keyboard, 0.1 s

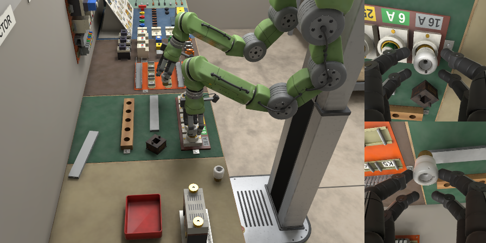R -70 796 1269, -39 92 0, 0 0 -100, 33, tips 18 -23 147, 18 25 147, -18 17 145, -18 -17 145. L 56 843 973, 0 100 0, 18 0 -98, 43, tips 18 29 147, 18 -30 147, -18 -30 146, -18 29 146. Base. Camera 927, 1 64 77, 100 -2 0

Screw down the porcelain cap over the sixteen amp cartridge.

R> d21 s9 q1 x15 index 0 1 0 middle 0 1 1 ring 0 -1 1 L> d1 r1 w1 q9 x9 thumb 0 -2 0 index 0 2 0 middle 0 2 0 ring 0 -2 0
